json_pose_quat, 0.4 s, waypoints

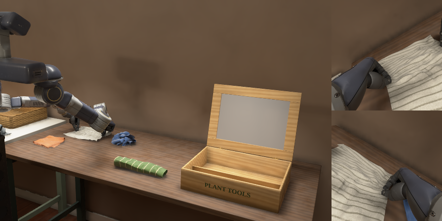R 658 -58 836, 0 22 -97, 100 4 1, 0, tips 15 37 126, 17 51 125, 6 45 63, -10 41 57, -22 41 51. L 648 158 836, 1 -22 -98, -100 3 -2, 0, tips 15 -42 125, 17 -50 125, 7 -44 64, -10 -41 57, -22 -41 52. Base. Camera -999 -1355 1538, 86 45 -25, 47 -88 2
{"right": {"position": [0.658, -0.058, 0.836], "rotation": [0.077, -0.686, -0.719, -0.083], "gripper": 0.000, "thumb": [0.015, 0.037, 0.126], "index": [0.017, 0.051, 0.125], "middle": [0.006, 0.045, 0.063], "ring": [-0.010, 0.041, 0.057], "little": [-0.022, 0.041, 0.051]}, "left": {"position": [0.648, 0.158, 0.836], "rotation": [0.073, 0.693, -0.713, 0.082], "gripper": 0.000, "thumb": [0.015, -0.042, 0.125], "index": [0.017, -0.050, 0.125], "middle": [0.007, -0.044, 0.064], "ring": [-0.010, -0.041, 0.057], "little": [-0.022, -0.041, 0.052]}, "base": [0.000, 0.000, 0.000]}

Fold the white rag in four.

{"right": {"position": [0.658, -0.058, 0.837], "rotation": [0.077, -0.687, -0.718, -0.081], "thumb": [0.017, 0.060, 0.117], "index": [0.021, 0.031, 0.117], "middle": [0.006, 0.045, 0.062], "ring": [-0.010, 0.043, 0.055], "little": [-0.021, 0.041, 0.051]}, "left": {"position": [0.648, 0.159, 0.838], "rotation": [0.073, 0.694, -0.712, 0.080], "thumb": [0.017, -0.061, 0.117], "index": [0.020, -0.033, 0.118], "middle": [0.007, -0.044, 0.063], "ring": [-0.010, -0.043, 0.056], "little": [-0.021, -0.041, 0.052]}}
